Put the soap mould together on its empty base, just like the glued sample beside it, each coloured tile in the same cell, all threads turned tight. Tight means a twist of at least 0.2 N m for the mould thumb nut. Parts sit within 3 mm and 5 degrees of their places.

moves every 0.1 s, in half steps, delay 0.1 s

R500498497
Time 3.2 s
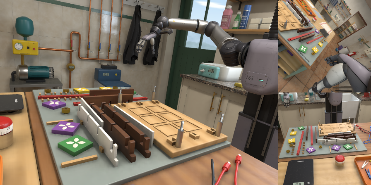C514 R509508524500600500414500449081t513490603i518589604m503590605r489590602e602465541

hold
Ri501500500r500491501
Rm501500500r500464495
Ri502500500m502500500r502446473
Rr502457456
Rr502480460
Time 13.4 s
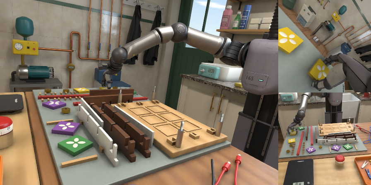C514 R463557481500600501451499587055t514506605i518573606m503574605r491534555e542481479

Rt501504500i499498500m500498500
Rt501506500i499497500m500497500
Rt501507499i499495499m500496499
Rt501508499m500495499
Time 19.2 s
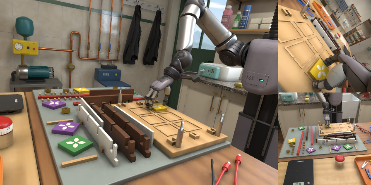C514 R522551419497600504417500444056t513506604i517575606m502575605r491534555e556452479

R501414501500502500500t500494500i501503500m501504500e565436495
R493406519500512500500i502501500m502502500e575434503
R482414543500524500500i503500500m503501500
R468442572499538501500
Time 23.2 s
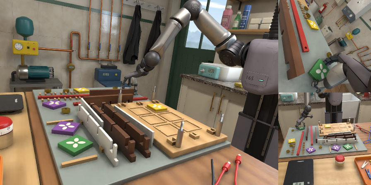C514 R492557479499600501415498553055t513506605i518573606m504573606r491534555e555454485

Rt501504499i500498499m500498499
Rt501506499i500497499m500497499
Rt501508499i500496499m500497499
Rt501509499m500496500
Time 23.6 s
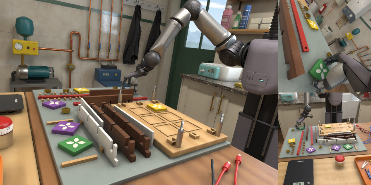C514 R492557479499600501415498553053t514507604i518573605m503572605r491534555e555454485

Rt500510499i500496500
Rt500511500i500495501
hold
hold
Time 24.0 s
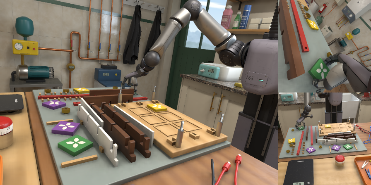C514 R492557479499600501415498553052t515508604i518573605m503573605r491534555e555454485

R501484499
R501466499
R503438492500498500500
R507420481501492499500
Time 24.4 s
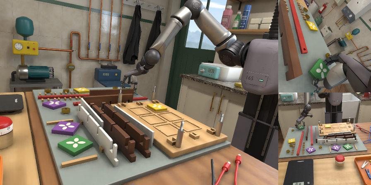C514 R492554479499600501415498553052t515509605i518573605m503573605r491534555e556452485

R511424452501478499500
R516444422503464500500
R521470398503452500500
R522488384504446499500
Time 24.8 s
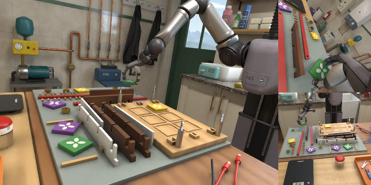C514 R494542470499600502408498540052t515509605i518573605m503573605r491534555e562445486

R524496380504444499500
R524498380504444499500
R525498381504444499500
R525498381504446499500
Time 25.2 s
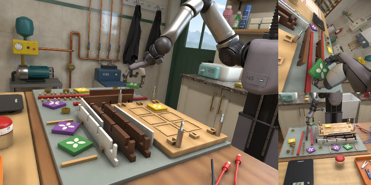C514 R498541449498600505400498506052t515509605i518573605m503573605r491534555e563444480

R525498378503446497500
R524500380503446497500
R524500380503444497500
R525502384503446497500
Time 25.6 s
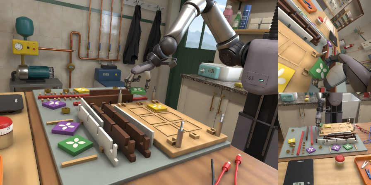C514 R502541427498600507404500472052t515509605i518573605m503573605r491534555e562445473

R523518396503452497500
R517536417501460499500e480532454
R510546448501476499500e484530458
R506542476500488500500
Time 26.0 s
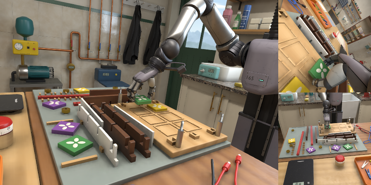C514 R506545410497600508416502446052t515509605i518573605m503573605r491534555e559450466

R505526493
hold
hold
hold
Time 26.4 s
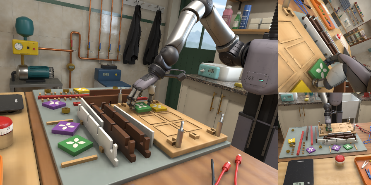C514 R506550408497600508418502443052t515509605i518573605m503573605r491534555e558453461

hold
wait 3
R503504500500500503500
R503508500501498504500
R501508499501498504500
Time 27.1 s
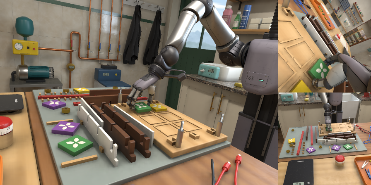C514 R506551408496600508417501444052t515509605i518573605m503573605r491534555e558453461

R502504496
R503504497493500501500
R503504500489500499500e487508525
R503504503487500498500
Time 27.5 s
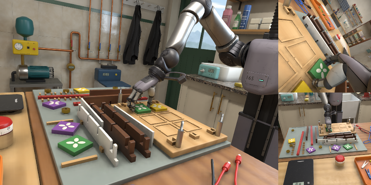C514 R506552408495600506418499443052t514509605i518573605m503573605r491534555e557454461

R503502503489500497500
Rt498500500i500499500m500499500
Ri500497500m500498500
Rm500497499
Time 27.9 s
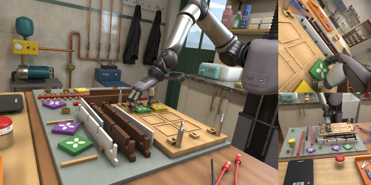C514 R506552408496600500418497443053t514508605i518574605m503573605r491534555e555455466

Rt498502500i500495499m500495499
Rt498503500i500494499m500494499
Rt498505500i499494499m501493499
hold
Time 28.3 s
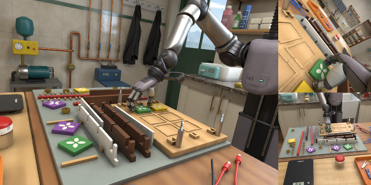C514 R506552408496600500418497443053t513507605i518572605m503573605r491534555e554456466

Rt499502500i500500501m500499500
Rt500501500i501500500m500501500
R503498500t500499500i501501500m499502500
R501484501t500497500i500501500m500503500
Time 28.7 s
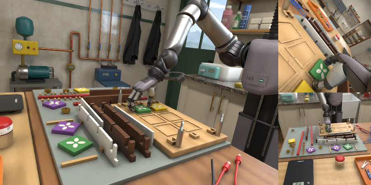C514 R506552408496600500418497443054t513507605i518573605m503573605r491534555e554456466

R501468501t500496500i500503500m500504500
R501444499t500495500i500504500m500505500
R503428497t500495500i501505500m501504500e544452490
R503420497e535458515
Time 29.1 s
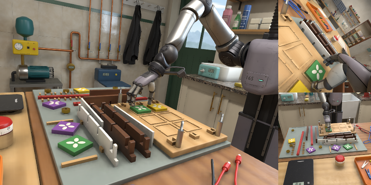C514 R506546408497600500418497443063t513502605i518577605m503578605r491534555e558452465

R503422500i502501500m502501500
R503432500
R503446500
R501466499
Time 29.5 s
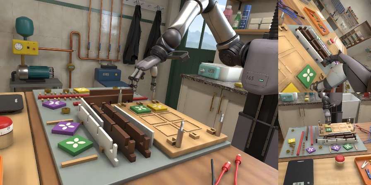C514 R506533408496600500418497443067t513500605i520579605m505579605r491534555e562446470

hold
hold
hold
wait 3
B503499501
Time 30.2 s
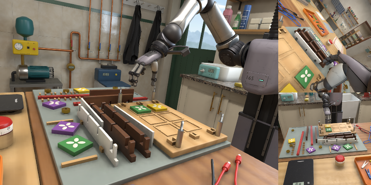C514 R506530408496600500418497443067t513500605i520579605m505579605r491534555e562445473

B514494502
B528488504
B540483506
B548480508
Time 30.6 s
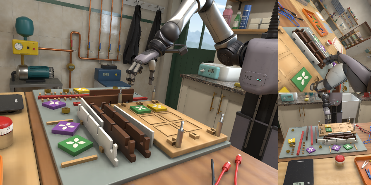C514 R502529407496600500418496443067t513499605i520579605m505579605r491534555e556445472

B552479509
B550479509
B544482507
B533486505
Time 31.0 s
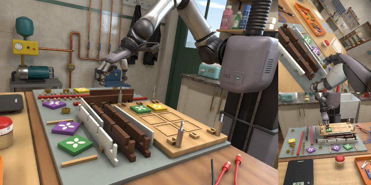C514 R478530400497600500420497441067t513499605i520579605m505579605r491534555e533445466

B519492503
hold
hold
hold
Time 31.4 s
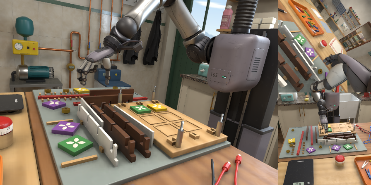C514 R468530396497600500420497440067t513499605i520579605m505579605r491534555e522445464

hold
hold
hold
hold
